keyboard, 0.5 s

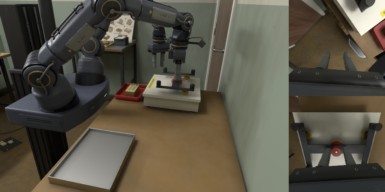R 146 292 831, 0 100 0, -14 0 -99, 36. L 78 312 1063, 0 100 0, -85 0 -52, 38. Base. Camera 1254, 0 43 90, 100 -1 0

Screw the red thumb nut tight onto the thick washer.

R> q60
